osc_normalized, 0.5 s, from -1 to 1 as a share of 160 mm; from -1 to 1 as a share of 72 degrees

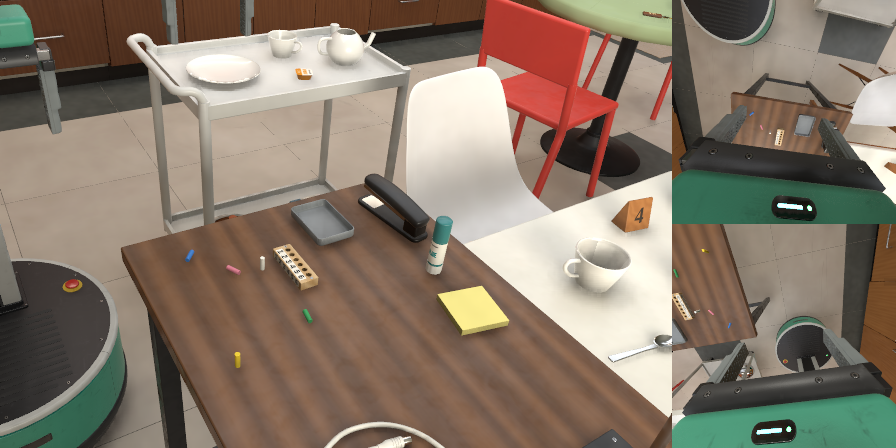R 568 104 1058, 0 0 -100, 0 -100 0, 110. L 376 426 1068, 0 0 -100, 0 100 0, 105. Camera 1239 84 1386, -66 47 -58, 52 85 8

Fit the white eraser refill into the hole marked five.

[0.002, 0.001, -0.001, 0.000, 0.000, 0.000, -1.00, 0.314, -0.029, -0.304, 0.018, 0.112, -0.090, -0.49]
